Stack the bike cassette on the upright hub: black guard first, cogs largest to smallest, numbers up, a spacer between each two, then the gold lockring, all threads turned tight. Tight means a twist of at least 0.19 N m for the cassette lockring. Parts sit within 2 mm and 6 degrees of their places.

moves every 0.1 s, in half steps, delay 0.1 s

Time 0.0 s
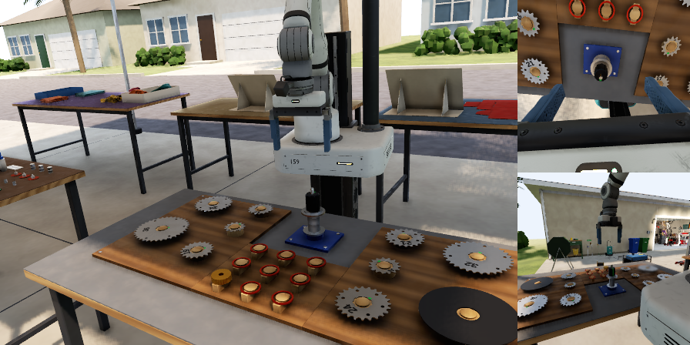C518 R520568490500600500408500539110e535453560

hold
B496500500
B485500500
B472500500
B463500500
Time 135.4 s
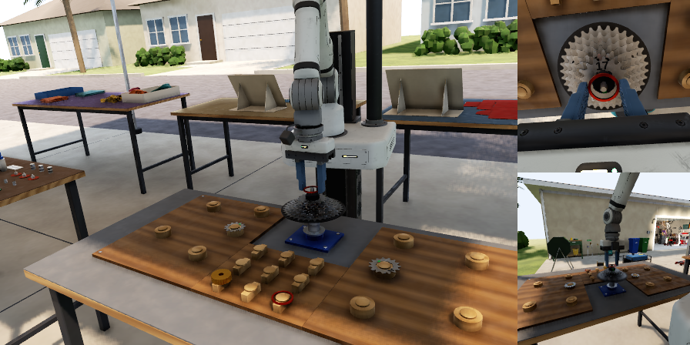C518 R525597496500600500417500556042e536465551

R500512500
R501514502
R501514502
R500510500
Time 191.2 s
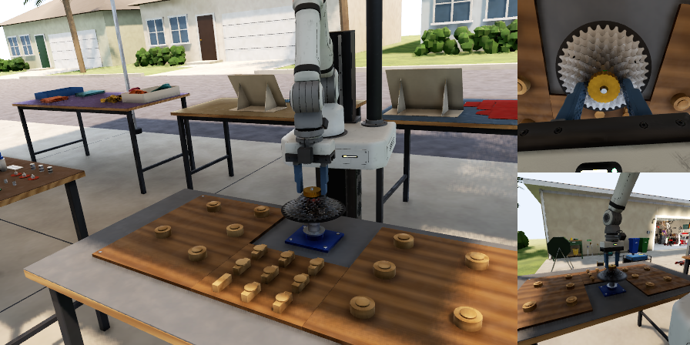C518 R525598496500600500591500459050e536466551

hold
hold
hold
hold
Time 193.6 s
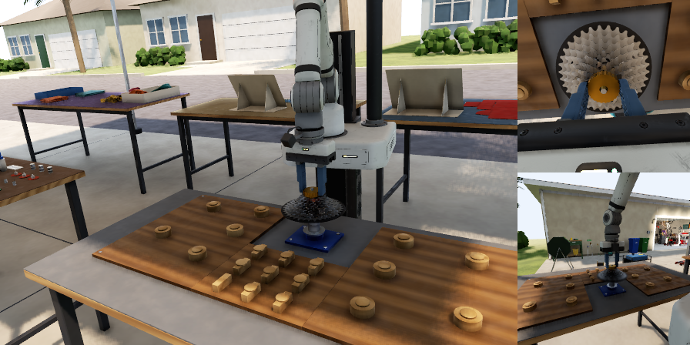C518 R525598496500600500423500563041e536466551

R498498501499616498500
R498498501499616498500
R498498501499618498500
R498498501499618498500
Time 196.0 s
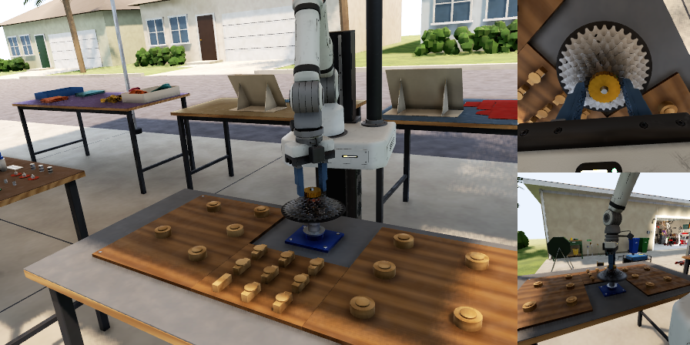C518 R525598496500600500589500546050e536466551

R500500500498386501500
R500498500500388500500
R500498500501388502500
R500500500501388502500
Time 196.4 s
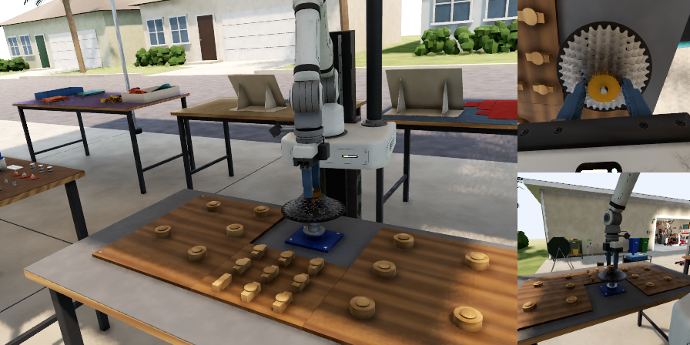C518 R525598496500600500531500595050e536465551

R500500500500386500500
R500500500500388500500
R500500500500388500500
R501500502500388500500
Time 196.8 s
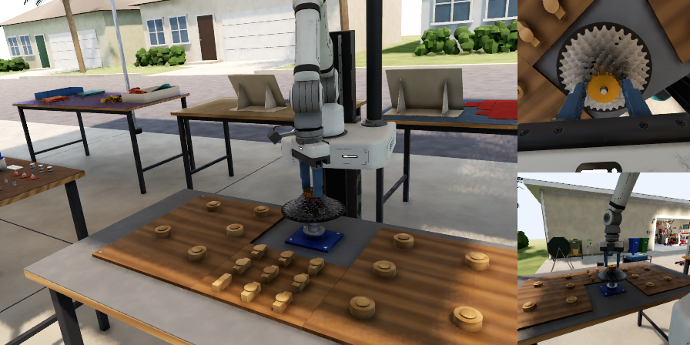C518 R525598496500600500455500589050e536466551

R500500500500386500500
R498498501500386500500
R500498500498386501500
R500500500498388501500
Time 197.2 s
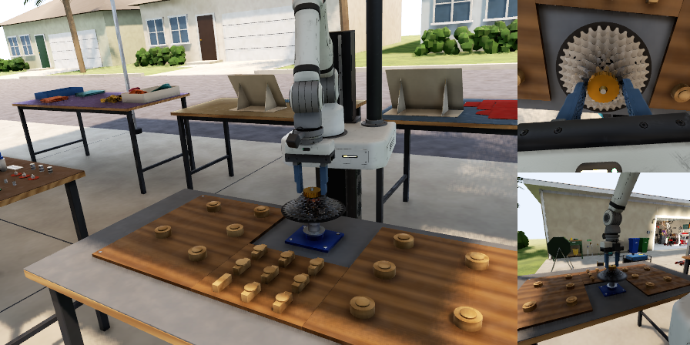C518 R525598496500600500405500531050e536466551

R500500500501388502500
R500500500501388502500
R500500500500388500500
R501500502500388500500
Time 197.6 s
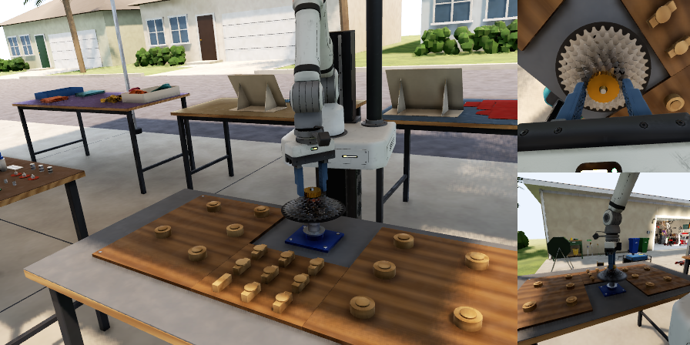C518 R525598496500600500410500456050e536466551

R500500500500386500500
R500498500498386501500
R500498500498388501500
R500498500498388501500
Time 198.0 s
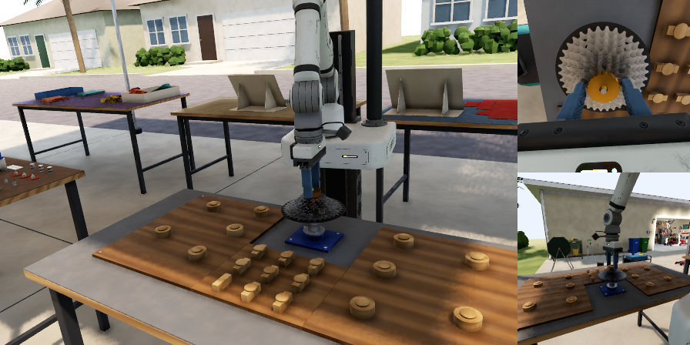C518 R525598496500600500468500405050e536466551

R500500500501388502500
R500500500501386502500
R500500500500386500500
R500500500500410500500
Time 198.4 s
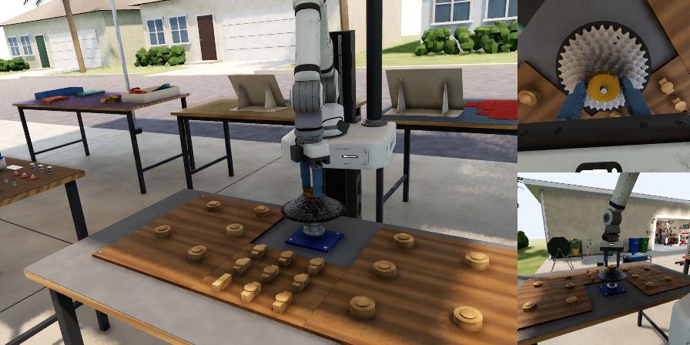C518 R525598496500600500544500410050e536466551

R500504500500452500500
hold
hold
hold
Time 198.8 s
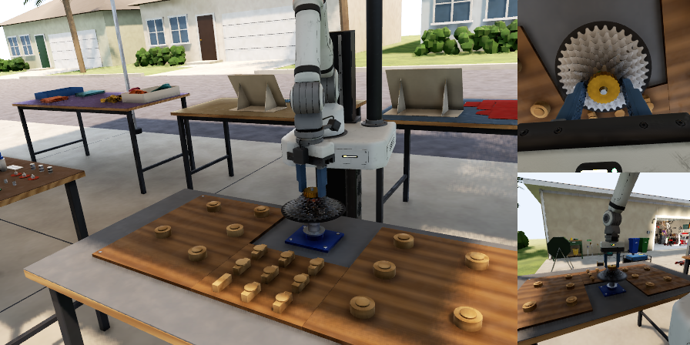C518 R525598496500600500569500428050e536466550

R498500501500502500481
hold
R500500500
hold
hold
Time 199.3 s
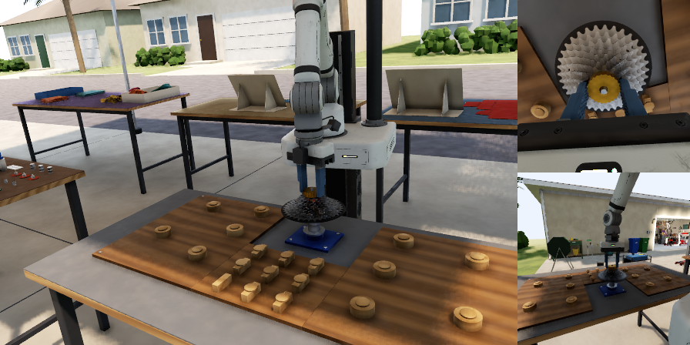C518 R525598496500600500569500427042e536466550

hold
R501498502500506500500
R501498502500542500500
R501498502500582500500
R501498502500606500500
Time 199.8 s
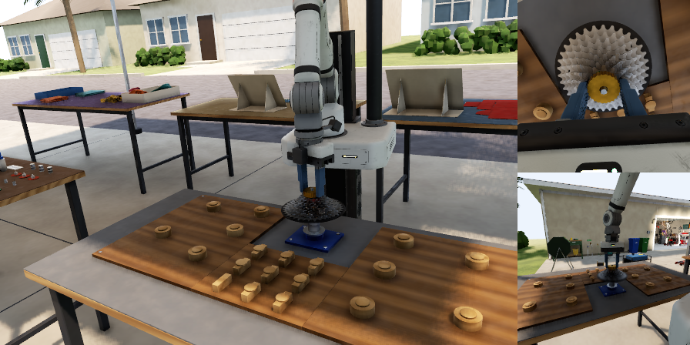C518 R525598496500600500561500421042e536466550

R501498502500612500500
R501498502500614500500
R500498500499612498500
R500498500499612498500
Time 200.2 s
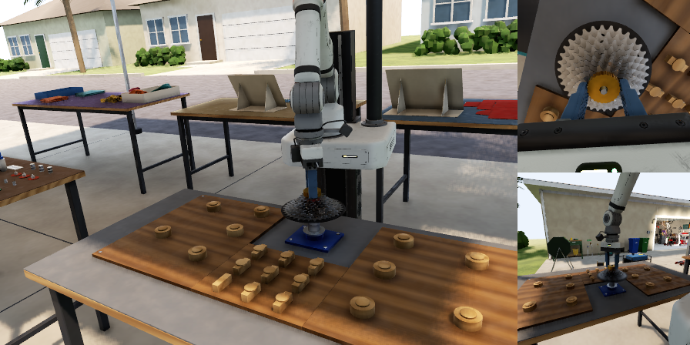C518 R525598496500600500500500400042e536466550

R500498500500612500500
R500498500500612500500
R500498500500612500500
R500498500499612498500
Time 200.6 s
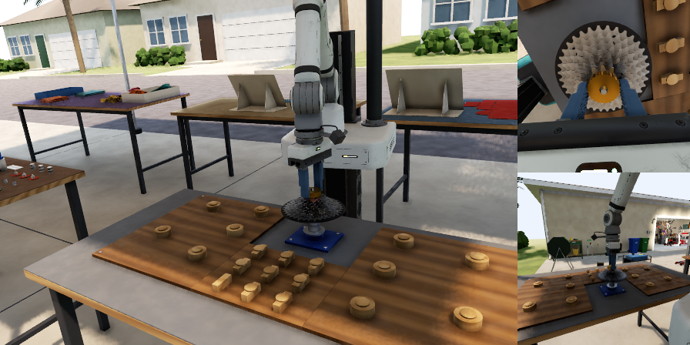C518 R525598496500600500424500435042e536466550

R500498500499612498500
R499498498500612500500
R499498498500612500500
R499498498499612498500
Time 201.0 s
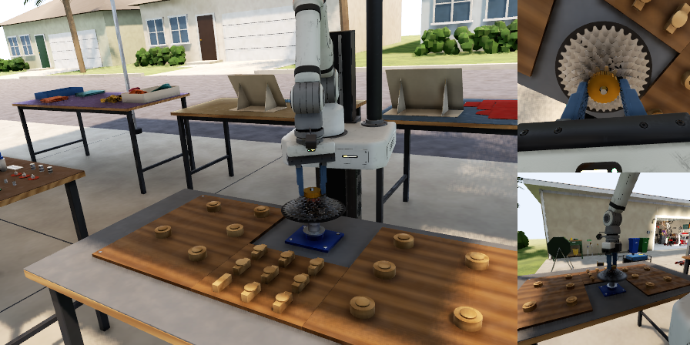C518 R525599496500600500400500507042e536466550

R499498498499614498500
R499498498499614498500
R497498499499612498500
R497498499499612498500
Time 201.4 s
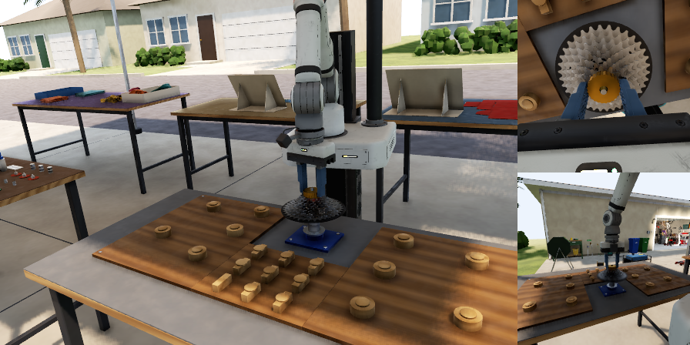C518 R525599496500600500434499575042e536466550

R497498499499612498500
R497498499498612501500
R498498501498612501500
R498498501498612501500
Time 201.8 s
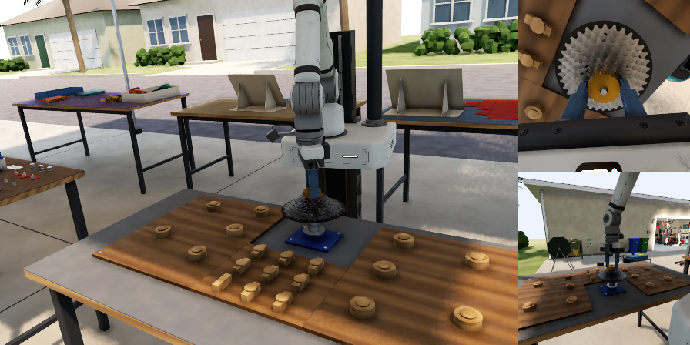C518 R525599496500600500505500600042e536466550

R498498501500610500500
R498498501500594500500
R500498500500570500500
R500498500500542500500
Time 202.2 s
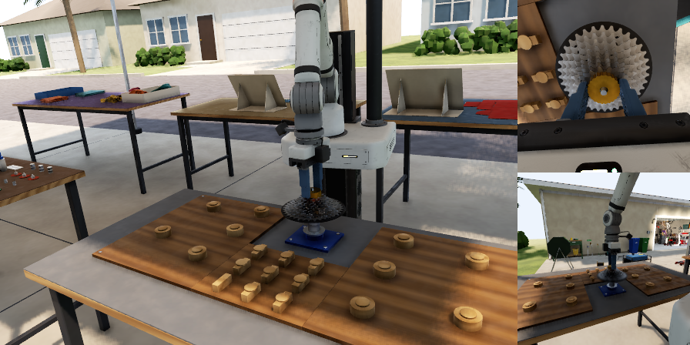C518 R525598496500600500569500573042e536466550

hold
hold
hold
R500498500498516501500
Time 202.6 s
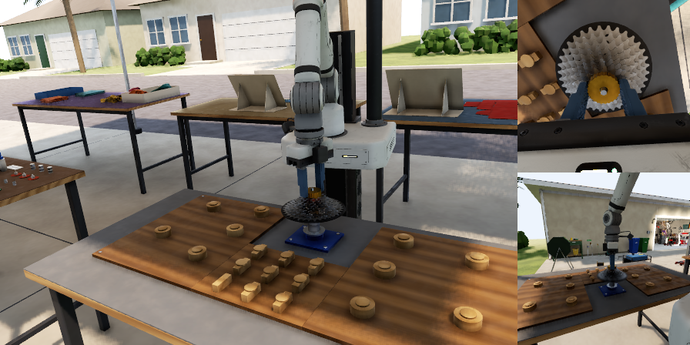C518 R525598496500600500580500560042e536466550

R500498500498530501500
R500498500499526498500
hold
hold
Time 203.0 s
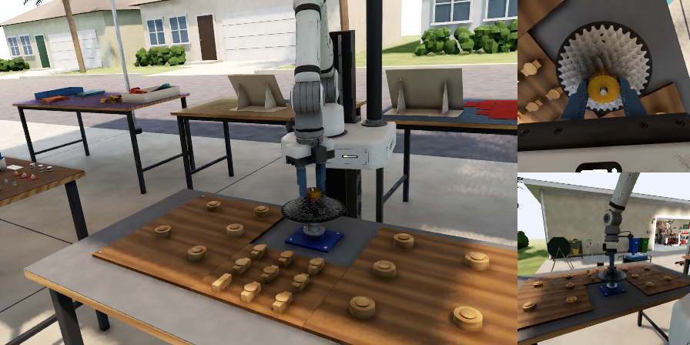C518 R525598496500600500587500549042e536466550

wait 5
R498498501500502500518
hold
hold
hold
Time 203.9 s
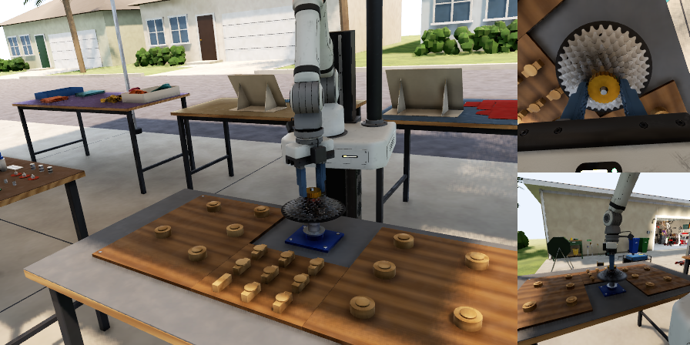C518 R525598496500600500588500548047e536466550

hold
hold
R501490502500500500540
R501470502500500500540
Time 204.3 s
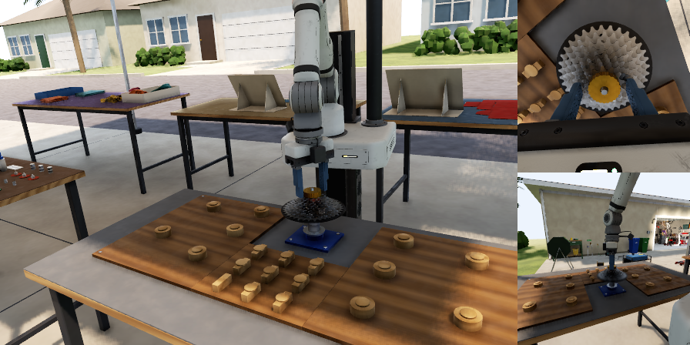C518 R525598496500600500588500548060e536466551

R503446505500500500540
R503428510500500500533
R503418519
R506412529
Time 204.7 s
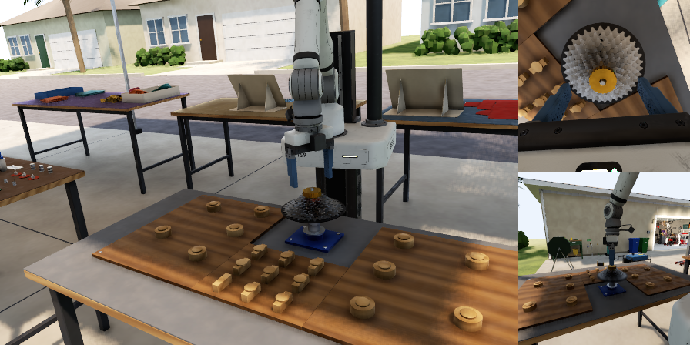C518 R525589497500600500588500548095e538461557

R508414537
R510422540
R508438537
R505454531
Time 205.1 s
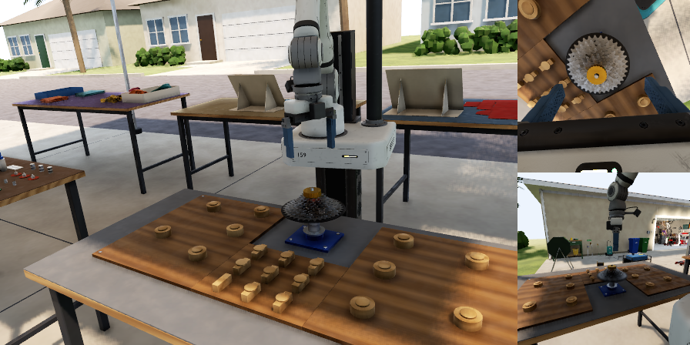C518 R527572504500600499588500548110e541454573

R503472523
R501486511
R501496502
hold
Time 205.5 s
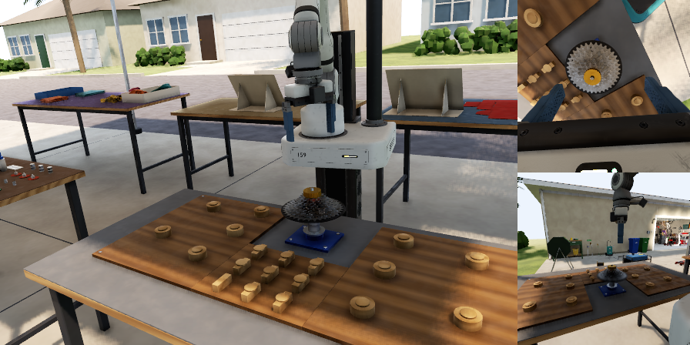C518 R528566509500600499588500548110e543452581

hold
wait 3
R500502500
hold
hold
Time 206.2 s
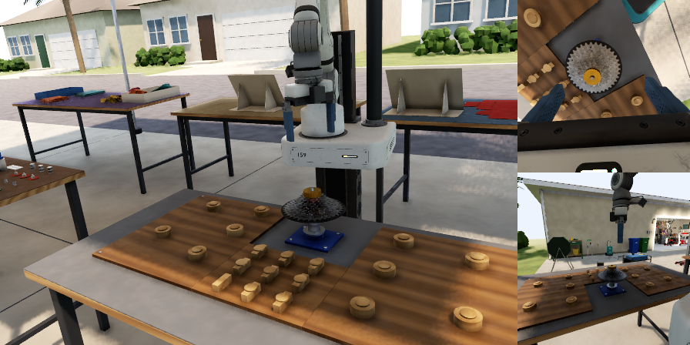C518 R528566508500600500588500548110e543452581

hold
hold
hold
hold
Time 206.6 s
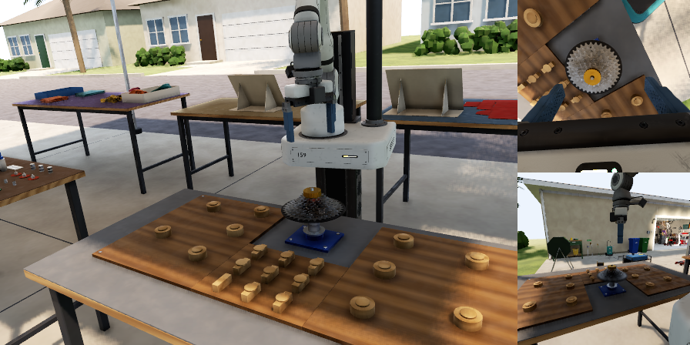C518 R528566508500600500588500548110e543452581

hold
hold
hold
hold
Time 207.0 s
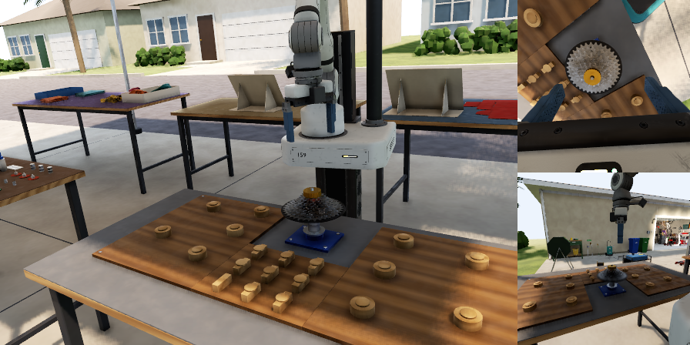C518 R528566508500600500588500548110e543452581

done
